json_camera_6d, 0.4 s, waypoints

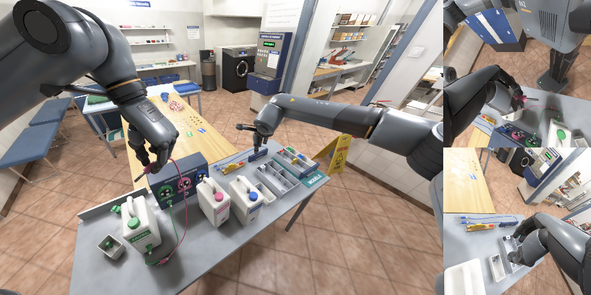R 158 -2 663, 1 78 63, 28 -61 74, 34, tips 17 22 124, 26 72 124, 6 72 124, -13 40 67. L -155 37 327, -31 75 58, -93 -38 1, 2, tips 15 -33 123, 24 -58 125, 6 -45 63, -14 -43 56. Base. Camera 1687, 0 -77 -63
{"right": {"position": [0.158, -0.002, 0.663], "rotation": [-0.961, -0.169, 0.219, 0.277, -0.608, 0.745], "gripper": 0.034, "thumb": [0.017, 0.022, 0.124], "index": [0.026, 0.072, 0.124], "middle": [0.006, 0.072, 0.124], "ring": [-0.013, 0.040, 0.067]}, "left": {"position": [-0.155, 0.037, 0.327], "rotation": [-0.224, 0.536, -0.814, -0.925, -0.379, 0.005], "gripper": 0.002, "thumb": [0.015, -0.033, 0.123], "index": [0.024, -0.058, 0.125], "middle": [0.006, -0.045, 0.063], "ring": [-0.014, -0.043, 0.056]}, "base": [0.000, 0.000, 0.000]}

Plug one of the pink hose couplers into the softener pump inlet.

{"right": {"position": [0.159, -0.002, 0.664], "rotation": [-0.961, -0.170, 0.218, 0.277, -0.607, 0.745], "gripper": 0.034, "thumb": [0.017, 0.021, 0.123], "index": [0.026, 0.073, 0.124], "middle": [0.006, 0.072, 0.124], "ring": [-0.013, 0.040, 0.066]}, "left": {"position": [-0.075, 0.061, 0.332], "rotation": [-0.404, 0.503, -0.764, -0.859, -0.496, 0.128], "gripper": 0.000, "thumb": [0.019, -0.046, 0.120], "index": [0.023, -0.045, 0.120], "middle": [0.006, -0.045, 0.064], "ring": [-0.014, -0.043, 0.056]}, "base": [0.000, 0.000, 0.000]}
